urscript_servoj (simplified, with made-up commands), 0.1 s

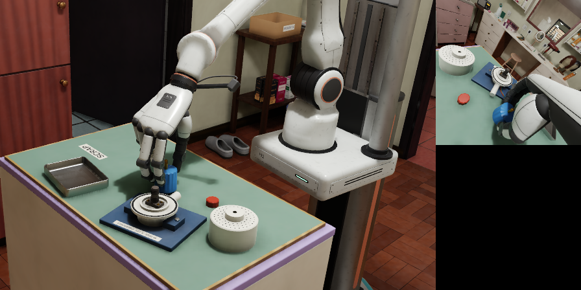R joints 6 2 128 36 26 -67, 568 22 62, -1 0 -100, 94 33 -1, 49, tips 22 30 177, 34 101 178, 9 101 178, -15 61 79, -31 60 72. Torso joints 460. Base. Camera 1233 981 671, -59 -69 -42, -78 62 8
servoj([0.1060, 0.0274, 2.2274, 0.6257, 0.4497, -1.1778])
rq_move(163)
set_thumb([0.022, 0.030, 0.177])
set_index([0.034, 0.101, 0.178])
set_middle([0.009, 0.101, 0.178])
set_ring([-0.015, 0.061, 0.079])
set_little([-0.031, 0.060, 0.072])
set_torso([0.460])
set_base([0.000, 0.000, 0.0000])

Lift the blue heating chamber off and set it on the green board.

servoj([0.1069, -0.0161, 2.1931, 0.4977, 0.5202, -1.0783])
rq_move(146)
set_thumb([0.021, 0.024, 0.177])
set_index([0.034, 0.108, 0.178])
set_middle([0.009, 0.107, 0.178])
set_ring([-0.015, 0.059, 0.084])
set_little([-0.030, 0.057, 0.075])
